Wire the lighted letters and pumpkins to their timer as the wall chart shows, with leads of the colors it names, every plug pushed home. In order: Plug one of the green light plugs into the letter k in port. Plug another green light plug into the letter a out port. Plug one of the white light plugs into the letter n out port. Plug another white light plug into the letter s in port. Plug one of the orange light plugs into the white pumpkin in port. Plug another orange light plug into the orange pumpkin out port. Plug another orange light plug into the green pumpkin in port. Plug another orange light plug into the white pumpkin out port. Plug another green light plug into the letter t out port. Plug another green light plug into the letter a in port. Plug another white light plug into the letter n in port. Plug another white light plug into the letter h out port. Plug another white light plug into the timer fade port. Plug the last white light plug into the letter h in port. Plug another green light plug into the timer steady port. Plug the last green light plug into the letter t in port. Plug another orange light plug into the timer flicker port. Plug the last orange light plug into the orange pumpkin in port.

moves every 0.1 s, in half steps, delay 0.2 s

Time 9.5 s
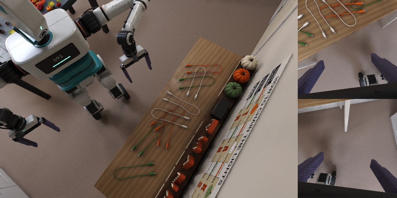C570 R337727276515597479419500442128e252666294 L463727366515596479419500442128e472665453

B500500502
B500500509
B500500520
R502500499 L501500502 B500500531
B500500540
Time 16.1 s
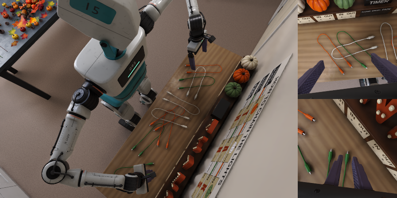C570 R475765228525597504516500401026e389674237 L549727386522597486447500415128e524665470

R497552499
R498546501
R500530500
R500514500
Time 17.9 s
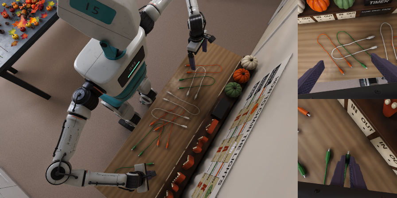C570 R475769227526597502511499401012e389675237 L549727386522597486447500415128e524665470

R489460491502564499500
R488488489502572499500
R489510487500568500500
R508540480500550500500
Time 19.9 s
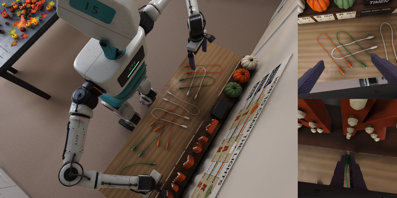C570 R486772214520597486442500418012e404675235 L549727387522597486447500416128e524665470

hold
R517498488500500500500
R524496483501500502500
R524496483
R517498488496500493500
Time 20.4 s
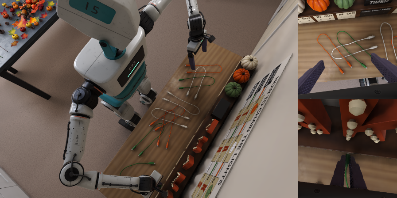C570 R486772214519597487442501418012e406675235 L548727387522597486447500415128e524665470

R517500488492500488500
R517502488491500486500
R516502486491500486500
R515504489492500488500
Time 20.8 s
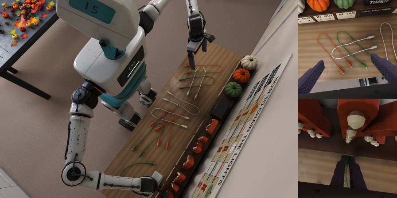C570 R487772213520597486442500418012e406676235 L548727387522597486447500416128e524665470

R506502494497500497500
R498500501504500505500
R496500501504500505500
hold
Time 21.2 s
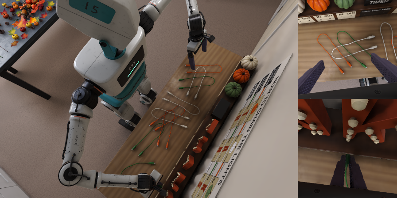C570 R487772213523596484442500418012e405676235 L549727387522597486447500415128e524665470

hold
hold
R499500503501500502514
hold
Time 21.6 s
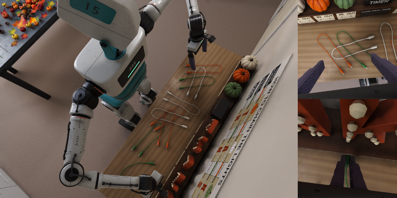C570 R487772213522596485442500418012e405676235 L549727386522597486447500415128e524665470

hold
R498500501
hold
hold
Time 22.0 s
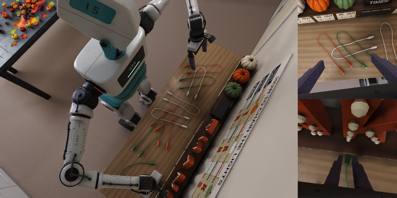C570 R486772213521597485442500418026e405676235 L549727386522597486447500415128e524665470

R496484501e496488501
R492466507500498500500
R485446524500490500500
R477438544500478500500
R472456568500462500500
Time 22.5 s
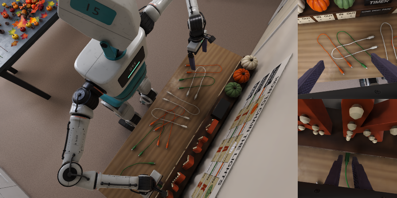C570 R485767215521597486444500417026e400673235 L549727386522597486447500415128e524665470

R468482587500448500500
R467508591502444499500
R469524584502448499500
R479530562502464499500
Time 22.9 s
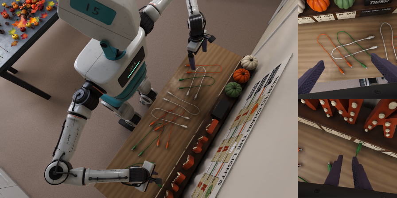C570 R479759231525596492472500404026e389674237 L549727386522597486447500415128e524665470

R487528536501480502500e500500500
R495518516501490502500
hold
hold
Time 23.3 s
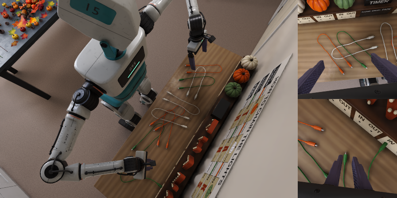C570 R475765242526597499495500400026e387675237 L549727386522597486447500415128e524664470

hold
R499510498
R499524498
R498542501
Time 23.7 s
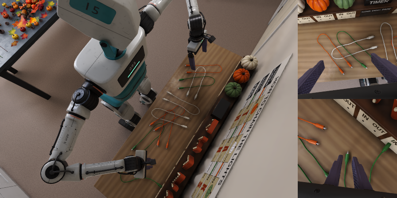C570 R475765242526597499496500400026e387675237 L549727386522597486447500415128e524665470

R498552501
R498544501
R500530500
R500514500
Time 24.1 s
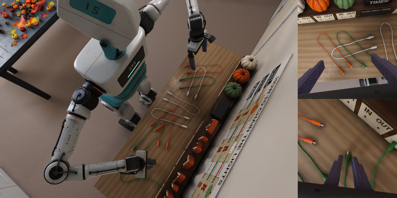C570 R475774242526597499496500400026e390677237 L549727386522597486447500415128e524665470

hold
hold
R500500500500498500474
hold
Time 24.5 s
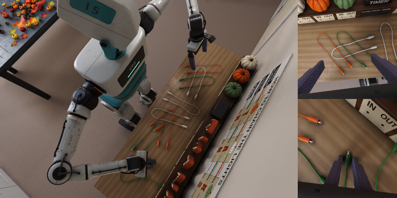C570 R475778242526597499496500400026e391677236 L549727386522597486447500415128e524665470

hold
hold
hold
hold
hold
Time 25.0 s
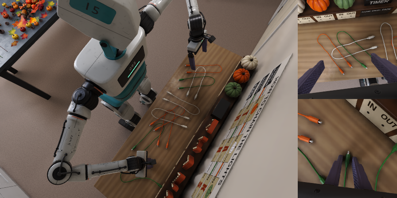C570 R475778242526597499497500400025e391677236 L549727386522597486447500415128e524665470

hold
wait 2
R500484500
R503464501500502500500
R511436509500510500500
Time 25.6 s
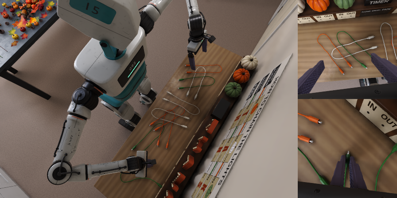C570 R474777242526597499497500400012e390677237 L549727386522597486447500415128e524665470

R523418520500522500500
R544428538500538500500
R563454555500550500500
R573484560500556500500
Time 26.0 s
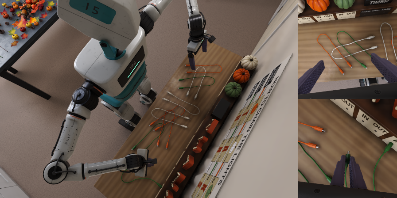C570 R478763245526596496484500401012e392674236 L549727386522597486447500415128e524665470

R572512556502556499500
R567540528502540499500
R558558497502520499500
R541552484
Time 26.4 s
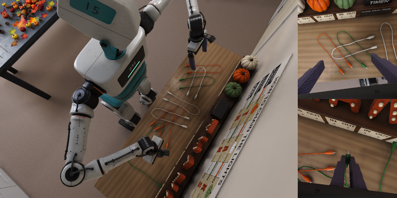C570 R492760256522597487450500413012e412673235 L549727386522597486447500415128e524664470

R524534483e523512505
R511516490499500498500e509502503
hold
hold
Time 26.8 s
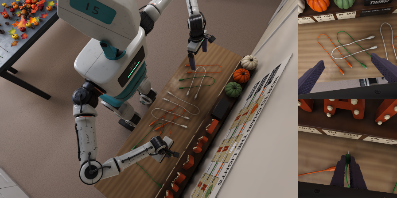C570 R502771254521597486443500418012e424677236 L549727386522597486447500415128e524665470

hold
R513502489
R525504481
R531502479
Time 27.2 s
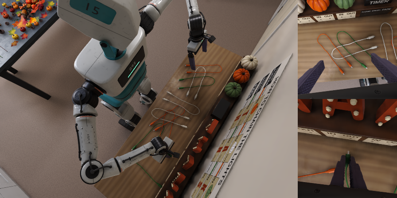C570 R502771254521597486443500418012e425677236 L549727386522597486447500415128e524665470

R530500482
R526500483
R521502487
R514498491
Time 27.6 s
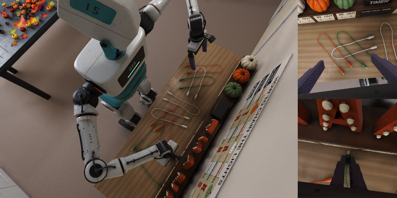C570 R509771250521597486443500418012e429678238 L549727386522597486447500415128e524665470

R510498492
hold
hold
R517496488500502500500
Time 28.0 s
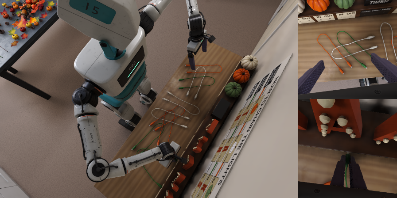C570 R510772249520597486443500418012e430678238 L549727387522597486447500415128e524665470

R524494483501500502500
R526494483497500497500
R519496487493500492500
R518498485491500486500
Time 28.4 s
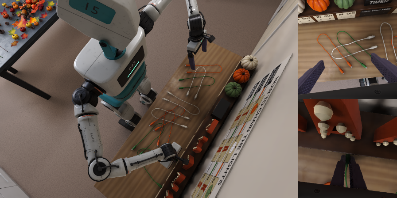C570 R511772248517598488443500418012e432678239 L549727387522597486447500415128e524665470

R519498487493500485500e492492496
R518500485493500485500e491494499
R517500488492500488500e493502498
R506500494497500497500e497502499
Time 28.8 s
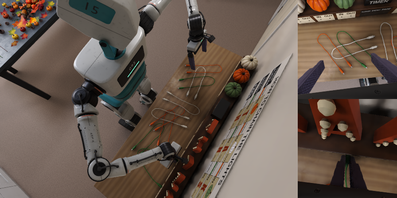C570 R511772248521597485443500418012e431678238 L548727387522597486447500416128e524665470

R498498501504500505500
R496498501
hold
hold
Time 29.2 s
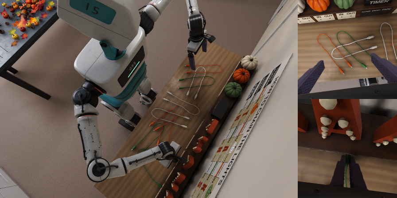C570 R511772248521597485443500418012e430677238 L549727386522597486447500415128e524665470

R498500501501500502514
hold
hold
hold
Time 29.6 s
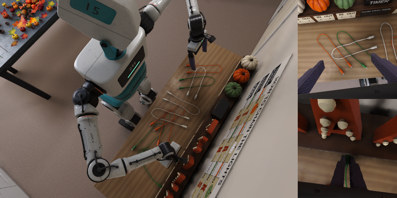C570 R511772248522596485443500418012e430677238 L549727386522597486447500415128e524665470

hold
hold
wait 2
R495482504
R493462511
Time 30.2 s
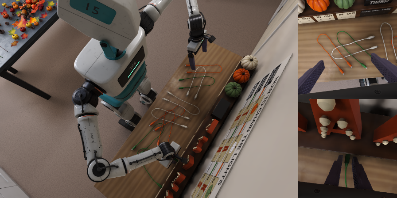C570 R511772248521597485443500418026e430677238 L549727386522597486447500415128e524665470

R499448530500498500500
R510446554500494500500
R524460585500490500500e541474516
R537478610500488500500
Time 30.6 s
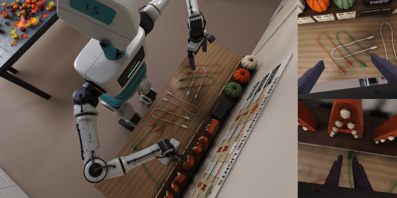C570 R511762255522596485444500417026e430673238 L549727386522597486447500415128e524665470

R545488620501486502500
R545496622503484501500
R545502622502484499500e585504552
R543508623500484500500e586502562
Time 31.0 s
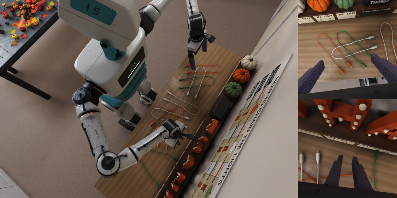C570 R520758280523597488453500411026e447672245 L549727386522597486447500415128e524665470

R544518618502486499500e579510566
R538528605502488499500
R527524575501490497500
R518518547501494497500
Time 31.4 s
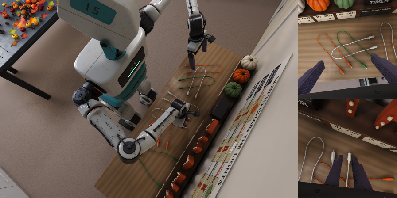C570 R530762305523597491463500407026e465674259 L549727387522597486447500415128e524665470

R509510520
R502502506
R500500500
hold
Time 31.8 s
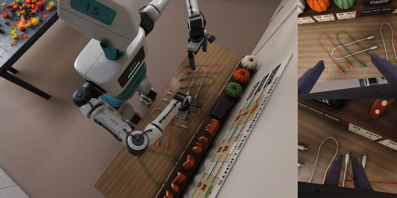C570 R532765311524597492465501406026e468676264 L549727386522597486447500415128e524665470

R500502500
R499514498500498500500
R497528499498498501500
R497544497
R497552499
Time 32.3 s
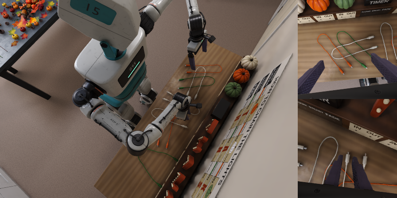C570 R532767311524597492466500406026e468677263 L549727386522597486447500415128e524665470

R497546499
R498532501
R501516502e504504507
R500504500
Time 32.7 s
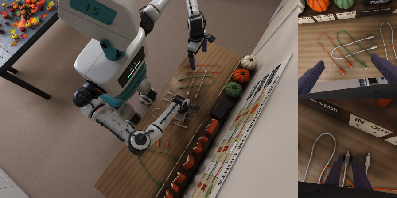C570 R531777311524597491466500406026e469684265 L549727386522597486447500415128e524665470

hold
hold
R500500500500500500474
hold
hold
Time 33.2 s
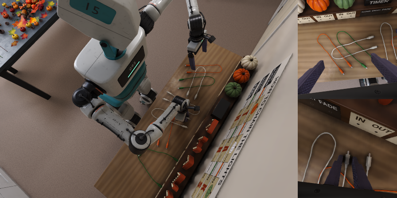C570 R532778311524597491466500406026e469683265 L549727386522597486447500415128e524665470

hold
hold
hold
hold
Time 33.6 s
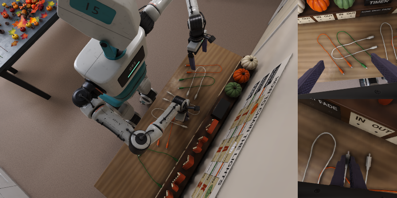C570 R532778311524597491466500406012e469683265 L549727386522597486447500415128e524665470

hold
R500484500
R498462501
R494428500500502500500
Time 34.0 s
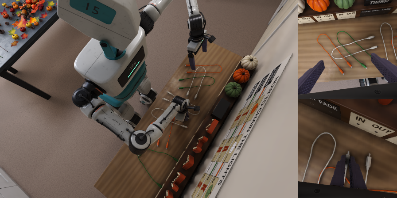C570 R531778311524597491466500406012e469683265 L549727386522597486447500415128e524665470

R492398501500504500500e489442485
R487382500501506502500e488428489
R483378499499508503500e484428491
R483376499499508503500e484432495
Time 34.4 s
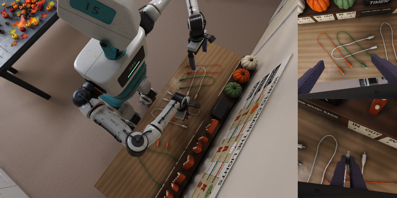C570 R530760311525596491464500407012e467671262 L549727386522597486447500415128e524664470

R483374499501508502500e480432496
R483374499500508500500
R481374500500508500500
R481374500501508502500
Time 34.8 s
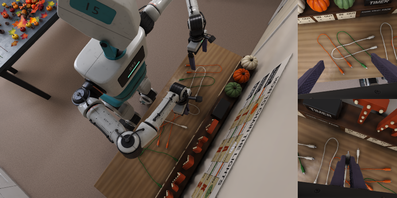C570 R526732311524597490459500409012e462656261 L549727386522597486447500415128e524665470

R483374499501508502500e481438513
R485376499498508501500e481436519
R484376501498508501500e480440523
R482376502500508500500e481444525
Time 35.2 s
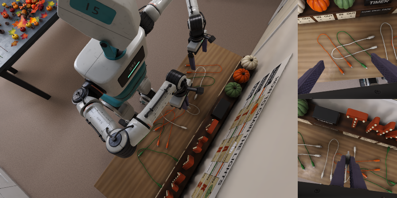C570 R522704311523597488454500411012e457643263 L549727386522597486447500415128e524664470

R483374499500508500500e482446529
R483376499501508502500e479440537
R484380501500508500500e473436545
R485396501498506501500e484454539
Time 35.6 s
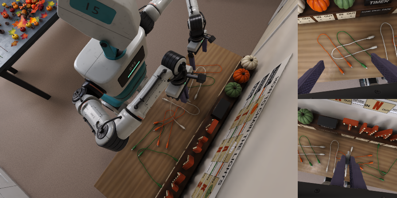C570 R518676311522597487448500414012e453631269 L549727386522597486447500415128e524665470

R487418500498506501500e494472532
R490450495e493482517
R487478492500504500500
R486510490
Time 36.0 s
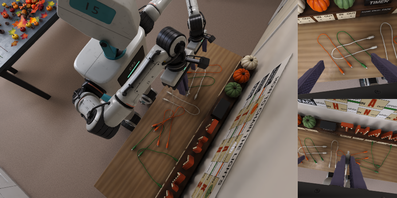C570 R515655311521597486444500417012e450623276 L549727386522597486447500415128e524665470

R486538490
R485572486
R481598481
R476612479e482542441
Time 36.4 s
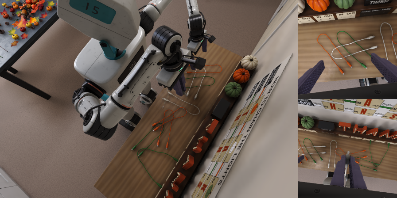C570 R512658310521597485443500418012e448624273 L549727386522597486447500415128e524665470

R473618477e479544444
R470620474e480548446
R468618468
R464612462
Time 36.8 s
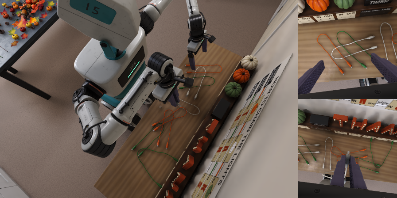C570 R507682305521597485443500418012e445633260 L549727386522597486447500415128e524665470

R458606451
R452598438
R447588429
R441574419e406552452
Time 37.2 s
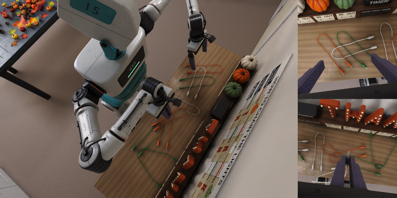C570 R499707297521597485443500418012e438645248 L549727386522597486447500416128e524665470

R438562411e389550459
R441558406e382554470
R448560402e387558483
R459566402e399556494
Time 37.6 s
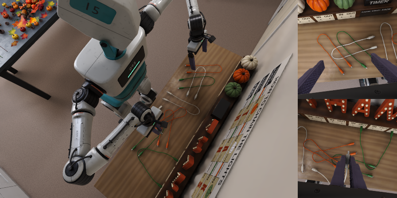C570 R485725277521597486444501417012e411661236 L549727386522597486446500416128e524665470

R471572402e418544502
R488580407
R504586412
R519590418
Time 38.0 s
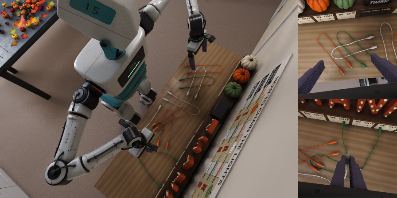C570 R477739258521597486443500418012e395670236 L549727386522597486447500416128e524665470

R528588425
R536582437
R540574451e546512493
R535556467
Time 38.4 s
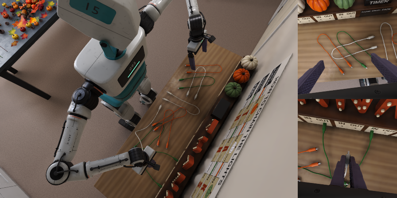C570 R480761238520597486443500418012e396677236 L549727386522597486447500415128e524665470

R530534482
R517516494
R508502499499500498500
hold
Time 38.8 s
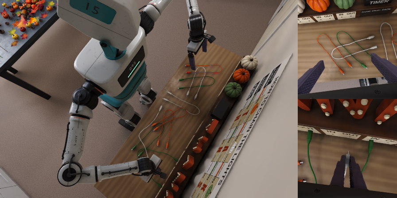C570 R486771232520597486443500418012e402678235 L549727386522597486447500415128e524664470

hold
hold
R500500500
R502500499
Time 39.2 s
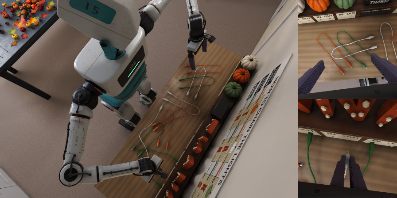C570 R487771232521597485443500418012e403679235 L549727386522597486447500415128e524664470

R512502492499502498500
R524502483
R530502482499500498500
R530500482
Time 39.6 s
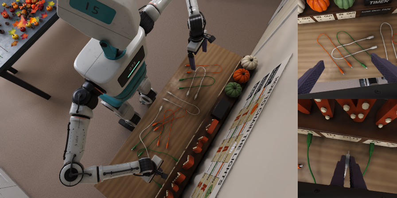C570 R488772231522596485443500418012e404679235 L549727386522597486447500415128e524664470

R526500483
R521498487
R514498491
hold
